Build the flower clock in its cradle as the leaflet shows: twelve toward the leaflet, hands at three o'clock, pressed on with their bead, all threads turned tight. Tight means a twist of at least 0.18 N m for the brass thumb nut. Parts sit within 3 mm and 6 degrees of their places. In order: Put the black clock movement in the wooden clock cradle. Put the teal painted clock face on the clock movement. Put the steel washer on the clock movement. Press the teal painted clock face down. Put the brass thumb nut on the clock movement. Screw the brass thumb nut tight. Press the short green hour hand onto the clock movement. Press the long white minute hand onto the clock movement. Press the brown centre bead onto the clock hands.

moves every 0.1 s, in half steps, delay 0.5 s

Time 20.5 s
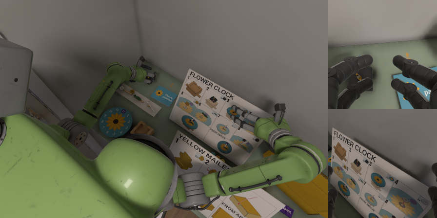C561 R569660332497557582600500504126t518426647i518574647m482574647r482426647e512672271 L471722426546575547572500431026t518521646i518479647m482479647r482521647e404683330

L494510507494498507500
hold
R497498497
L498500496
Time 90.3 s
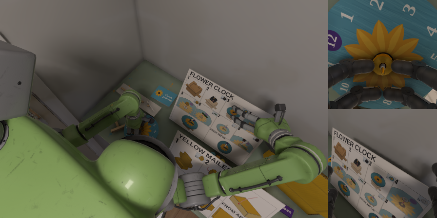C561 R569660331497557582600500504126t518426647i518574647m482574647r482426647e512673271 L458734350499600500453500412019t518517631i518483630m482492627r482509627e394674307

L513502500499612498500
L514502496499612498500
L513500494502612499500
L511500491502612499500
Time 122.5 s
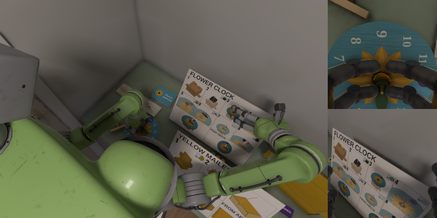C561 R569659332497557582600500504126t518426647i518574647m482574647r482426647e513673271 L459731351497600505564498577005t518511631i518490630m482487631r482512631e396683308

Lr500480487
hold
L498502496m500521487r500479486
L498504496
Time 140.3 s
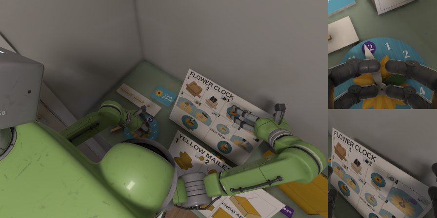C561 R569659332497557582600500504126t518426647i518574647m482574647r482426647e514674271 L466724350539589523547502412005t518510631i518490631m482488631r482512631e376670295

Le497548499
Le497548499
Lm500514492r500486492e497542499
Le497536499
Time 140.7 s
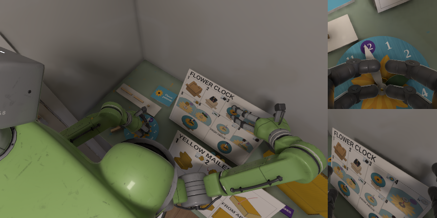C561 R569660332497557582600500504126t518426647i518574647m482574647r482426647e514674271 L466727350539589523547502412005t518510631i518490631m482488631r482512631e376671295

Le497538499
hold
Lm500515491
Lr500485491
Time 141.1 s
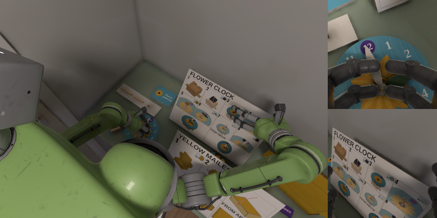C561 R569660331497557582600500504126t518426647i518574647m482574647r482426647e514674271 L466727350539589523547502412005t518510631i518490631m482488631r482512631e376672295

L497506499
L497510499
L497512499
L497516499m500516491
L497520499r500484491
L496522500r500484492
L495524498m500517491
L495526498
Lm500518492
L495520498r500483493
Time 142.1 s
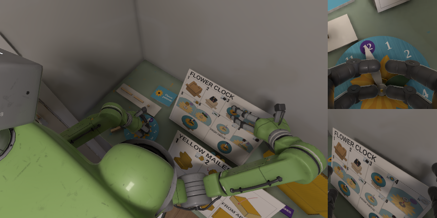C561 R569659331497557582600500504126t518426647i518574647m482574647r482426647e514674271 L466727350539589523547502412005t518510631i518490631m482487630r482512630e376673295

L495512498m500519492
L495506498r500483493
L496500500m500519492
L497496499m500519491
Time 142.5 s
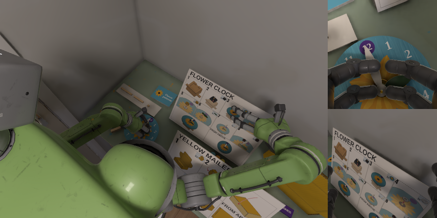C561 R569659331497557582600500504126t518426647i518574647m482574647r482426647e514674271 L466728350539589524547502412005t518510631i518490631m482487629r482512629e376673296

L497496499r500482491
L497496499501500497500m500519489
hold
Lr500482489
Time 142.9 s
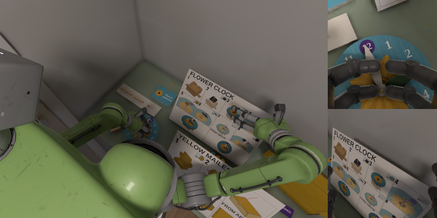C561 R569660331497557582600500504126t518426647i518574647m482574647r482426647e514674271 L466728350539589523547502412005t518510631i518490631m482488631r482512631e376673295

Lt500502500i500498500m500516488r500484489
L499502498t500508500i500492500m500510489r500490489
L499504498m500509489r500492489
Lm500508490r500493490
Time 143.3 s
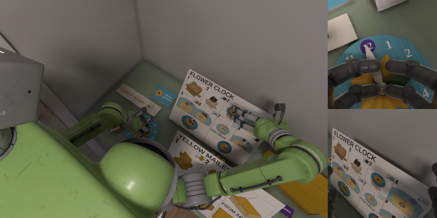C561 R569659332497557582600500504126t518426647i518574647m482574647r482426647e514674271 L466727350540589523547502412005t518510631i518490631m482488633r482512633e375672295

L497502499m500507492r500494492
Lm500505494r500494494
Lm500504496r500495496
Lm500503497r500495497
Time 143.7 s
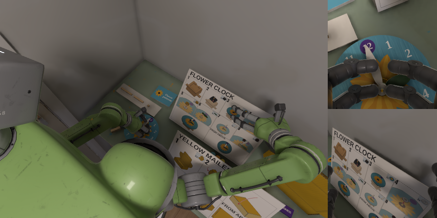C561 R569659332497557582600500504126t518426647i518574647m482574647r482426647e514674271 L466728350540589523547502412017t518517631i518484631m482488629r482513630e375673295

Lm500503499r500497499
Lm500502500
Lm500501500r500499500
L497498499m500500501r500500501
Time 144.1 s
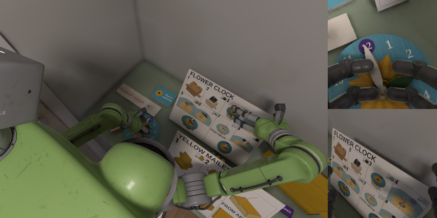C561 R569659332497557582600500504126t518426647i518574647m482574647r482426647e514674271 L466728350540589523547502412021t518518631i518482631m482487626r482513626e375673295

Lm500499501r500501502
Lm500497502r500503503
Lm500496503r500505503
Lm500496503
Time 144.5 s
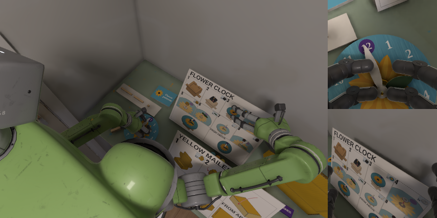C561 R569660332497557582600500504126t518426647i518574647m482574647r482426647e514674271 L466728350540589523547502412021t518518631i518482631m482487627r482513627e375673295

hold
L497498499
Lm500499500e505554502
hold
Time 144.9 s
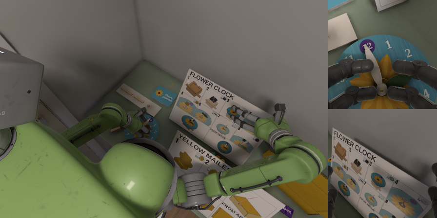C561 R569659332497557582600500504126t518426647i518574647m482574647r482426647e514674271 L466728350540589523547502412021t518518631i518482631m482485628r482515629e375673295

L500498500
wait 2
L497482499
L497464499
L497454499
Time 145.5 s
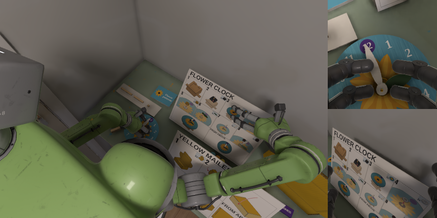C561 R569659332497557582600500504126t518426647i518574647m482574647r482426647e514674271 L466728350540589523547502412021t518519631i518482631m482482631r482518630e375673295

L499452498
L497460499
L497472499
L498484501
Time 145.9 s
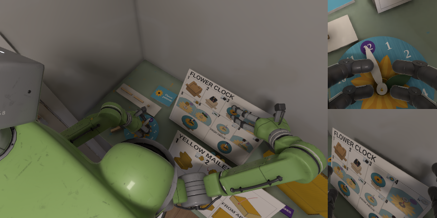C561 R569660332497557582600500504126t518426647i518574647m482574647r482426647e514674271 L466725350540589524547502412021t518518631i518482631m482482631r482518630e375672295

hold
hold
hold
hold
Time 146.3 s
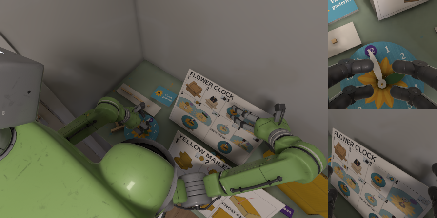C561 R569660332497557582600500504126t518426647i518574647m482574647r482426647e514674271 L466716350540589524547502412021t518518631i518482631m482482631r482518630e376669295

Li500499500
Lt500506506i500493506m500493506r500507506
Lt500523515i500477515m500476515r500524515
Lt500539516i500458516m500457516r500543516
Lt500545508i500454508m500454508r500546508
Lt500530501m500469501r500531501
Lt500516498i500485498m500485498r500515498
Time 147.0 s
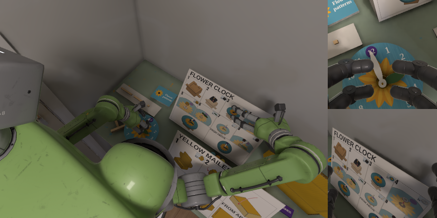C561 R569660332497557582600500504126t518426647i518574647m482574647r482426647e514674271 L466715350540589523547502412024t518520632i518480632m482480632r482520632e376669295

Li500495499
hold
hold
L504498498500504500500t500494500i500503500m500503500r500497500
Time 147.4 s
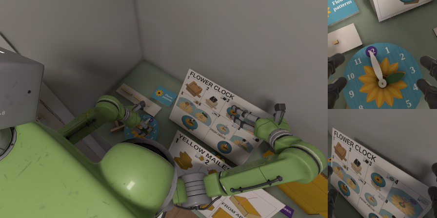C561 R569660332497557582600500504126t518426647i518574647m482574647r482426647e514674271 L466715350540589523547502412113t518564648i518435648m482435648r482565648e376669295

L510496498501506497500t500487500i500509500m500508500r500491500
L516496497503508497500t500488500i500512500m500512500r500488500
L519498498502510495500t500491500i500511500m500511500r500488500
L522498496502512495500t500494500i500511500m500511500r500488500
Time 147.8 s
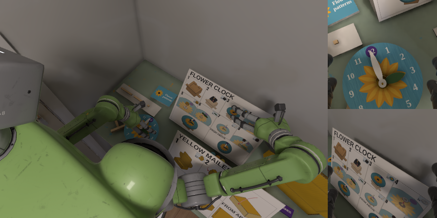C561 R569660332497557582600500504126t518426647i518574647m482574647r482426647e514674271 L466715350540589523547502412126t518574646i518426646m482426647r482574646e376669295

L527498496501514493500t500496500i500511500m500511500r500488500
L531498495501516493500t500496500i500511500m500511500r500488500
L532500494503518492500t500495500i500511500m500511500r500488500
L536500492502520490500t500493500i500512500m500511500r500488500
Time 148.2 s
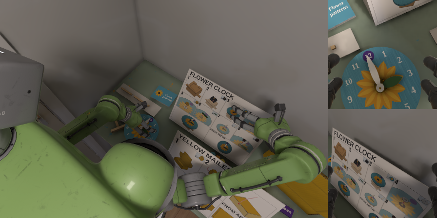C561 R569660332497557582600500504126t518426647i518574647m482574647r482426647e514674271 L469715350543588522542502409105t518560647i518439647m482439647r482561647e377670296

L536502492502520490500t500492500i500512500m500511500r500488500
L538502491502520490500t500491500i500512500m500512500r500488500
L539502489502520490500t500491500i500512500m500512500r500488500
L537504490500520491500t500491500i500512500m500512500r500488500
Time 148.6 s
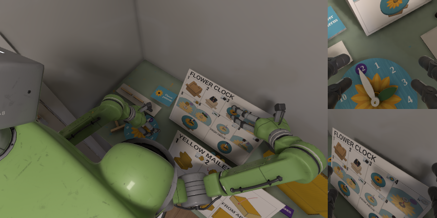C561 R569660332497557582600500504126t518426647i518574647m482574647r482426647e514674271 L476715349549585518531502405086t518554647i518452647m482452647r482546647e380671298

L537504490500522491500t500490500i500512500m500513500r500489500
L537502490499520489500t500488500i500506500m500506500r500495500
L536504488499520489500t500488500i500506500m500506500r500496500
L535506486499520489500t500488500
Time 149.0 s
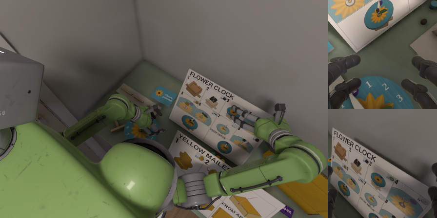C561 R569660332497557582600500504126t518426647i518574647m482574647r482426647e514674271 L484715347556582512519502402064t518544647i518465647m482464647r482534647e383673300

L535506486499520489500t500497499i500508498m500508498r500492498
L535506486499520489500t500498500i500501500m500502500r500499500
L535506486498522490500t500497499i500502499m500503499r500498499
L535506486498522490500t500491498i500509497m500509497r500492497
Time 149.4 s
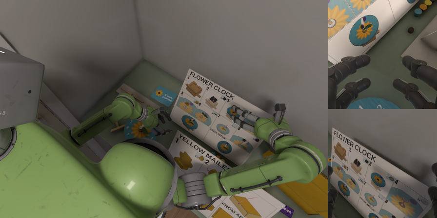C561 R569660332497557582600500504126t518426647i518574647m482574647r482426647e514674271 L494716345563578502502501400036t518529647i518477647m482476647r482523647e389675303

L534508487498520490500t501500500i500499500m500499500r500501500
L535508484498520490500t500501501i500496501m500496501r500504501
L534508482498520490500r500506502
L534508482498520490500
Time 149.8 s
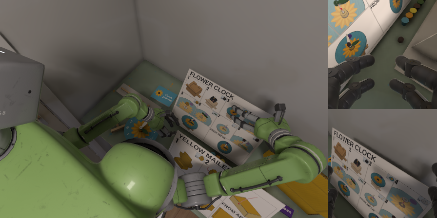C561 R569660332497557582600500504126t518426647i518574647m482574647r482426647e514674271 L503718341568573492487501401026t518523646i518481646m482481646r482519646e394677307

L534510482497520493500
L534510482497520493500
L534512482496518491500
L532512483496518491500
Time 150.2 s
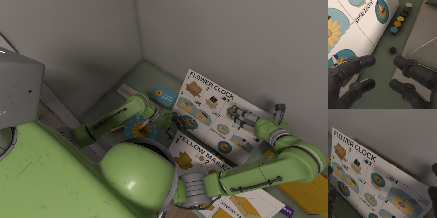C561 R569660332497557582600500504126t518426647i518574647m482574647r482426647e514674271 L511720338570568480472501404024t519521647i518481646m482481646r482519646e400679311

L530512484497518493500
L529512482497518493500
L527514481497516493500
L525514482495516494500
